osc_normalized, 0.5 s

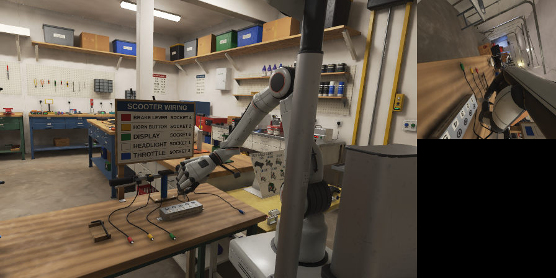R 490 259 115, 39 43 -81, -53 83 18, 0, tips 24 49 155, 26 76 157, 10 64 89, -15 61 79, -31 60 72. Camera -478 556 522, 91 -38 -16, -38 -92 5

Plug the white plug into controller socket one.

[0.167, 0.318, -0.072, 0.234, -0.468, 0.187, 1.00, 0.000, 0.000, 0.000, 0.000, 0.000, 0.000, 0.000, 0.000, 0.000, 0.000, 0.000, 0.000, 0.000, 0.000, 0.000]
